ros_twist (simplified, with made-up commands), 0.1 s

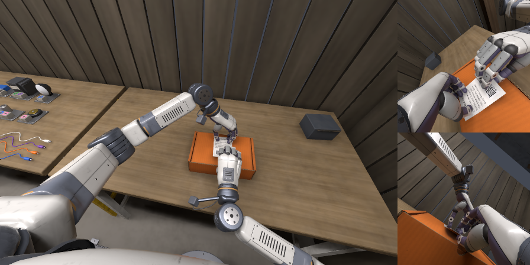R 475 -18 100, 86 5 -50, 50 3 87, 16, tips 15 30 124, 22 62 126, 4 60 124, -12 57 121, -28 61 110. L 552 -17 92, -3 1 -100, -2 100 1, 30, tips 15 -24 125, 21 -70 126, 4 -67 125, -13 -69 122, -28 -71 109. Base. Camera 127 14 591, 66 11 -74, 17 -99 0

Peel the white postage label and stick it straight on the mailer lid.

right_twist: {linear: {x: -0.033, y: 0.000, z: 0.001}, angular: {x: 0.00, y: 0.00, z: 0.00}}
right_gripper: {position: 0.020}
right_thumb: {thumb_x: 0.000, thumb_y: 0.000, thumb_z: 0.000}
right_index: {index_x: 0.000, index_y: 0.000, index_z: 0.000}
right_middle: {middle_x: 0.000, middle_y: 0.000, middle_z: 0.000}
right_ring: {ring_x: 0.000, ring_y: 0.000, ring_z: 0.000}
right_little: {little_x: 0.007, little_y: 0.016, little_z: -0.009}
left_twist: {linear: {x: 0.000, y: 0.000, z: 0.000}, angular: {x: 0.00, y: 0.00, z: 0.00}}
left_gripper: {position: 0.037}
left_thumb: {thumb_x: 0.000, thumb_y: 0.000, thumb_z: 0.000}
left_index: {index_x: 0.000, index_y: 0.000, index_z: 0.000}
left_middle: {middle_x: 0.000, middle_y: 0.000, middle_z: 0.000}
left_ring: {ring_x: 0.000, ring_y: 0.000, ring_z: 0.000}
left_little: {little_x: 0.000, little_y: 0.000, little_z: 0.000}
cmd_vel: {linear: {x: 0.000, y: 0.000}, angular: {z: 0.00}}
